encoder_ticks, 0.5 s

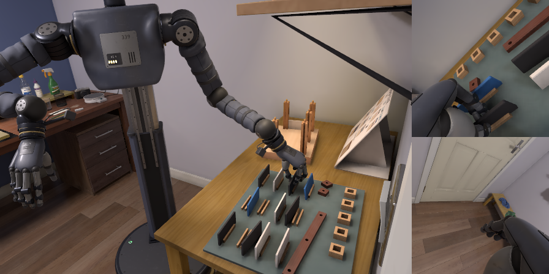R joints 55 58 -79 123 30 -71 73, 484 -208 253, 0 0 -100, 100 0 0, 96, tips 15 -12 123, 21 106 124, 4 106 125, -13 107 122, -28 104 102. L joints -19 19 25 94 -3 -57 37, 316 558 47, -12 9 -99, -61 -79 0, 5, tips 15 -36 125, 24 -55 127, 6 -58 126, -10 -40 66, -21 -39 60. Torso joints 852. Base. Camera 1176 178 664, -90 7 -42, 12 99 -9
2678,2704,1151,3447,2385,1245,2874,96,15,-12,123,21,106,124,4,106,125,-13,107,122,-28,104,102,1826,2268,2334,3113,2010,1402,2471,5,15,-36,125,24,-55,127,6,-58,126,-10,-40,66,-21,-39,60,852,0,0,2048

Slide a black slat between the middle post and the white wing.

2678,2703,1151,3446,2385,1244,2874,96,15,-12,123,21,106,124,4,106,125,-13,107,122,-28,104,102,1827,2266,2334,3110,2008,1406,2472,0,15,-48,122,23,-47,125,7,-54,125,-10,-40,63,-21,-39,57,852,0,0,2048
